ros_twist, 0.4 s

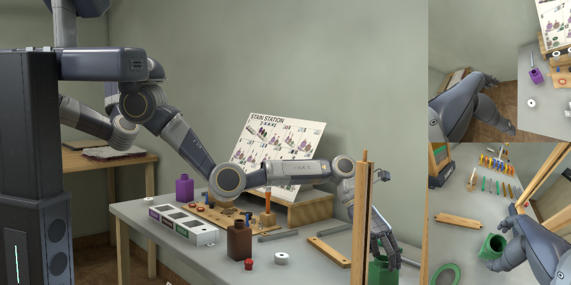R 228 -812 88, 15 -20 -97, -79 -61 0, 73, tips 15 3 124, 24 91 126, 6 91 125, -10 40 66, -21 40 59. L 541 146 328, 0 0 -100, -100 0 0, 96, tips 15 12 123, 21 -106 124, 4 -106 125, -13 -107 122, -28 -104 102. Base. Camera -936 -930 564, 88 44 -17, 45 -89 0

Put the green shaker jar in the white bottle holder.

right_twist: {linear: {x: 0.000, y: 0.000, z: -0.054}, angular: {x: 0.00, y: 0.00, z: 0.00}}
right_gripper: {position: 0.073}
right_thumb: {thumb_x: 0.000, thumb_y: 0.000, thumb_z: 0.000}
right_index: {index_x: 0.000, index_y: 0.000, index_z: 0.000}
right_middle: {middle_x: 0.000, middle_y: 0.000, middle_z: 0.000}
right_ring: {ring_x: 0.000, ring_y: 0.000, ring_z: 0.000}
right_little: {little_x: 0.000, little_y: 0.000, little_z: 0.000}
left_twist: {linear: {x: 0.000, y: 0.000, z: 0.000}, angular: {x: 0.00, y: 0.00, z: 0.00}}
left_gripper: {position: 0.096}
left_thumb: {thumb_x: 0.000, thumb_y: 0.000, thumb_z: 0.000}
left_index: {index_x: 0.000, index_y: 0.000, index_z: 0.000}
left_middle: {middle_x: 0.000, middle_y: 0.000, middle_z: 0.000}
left_ring: {ring_x: 0.000, ring_y: 0.000, ring_z: 0.000}
left_little: {little_x: 0.000, little_y: 0.000, little_z: 0.000}
cmd_vel: {linear: {x: 0.000, y: 0.000}, angular: {z: 0.000}}
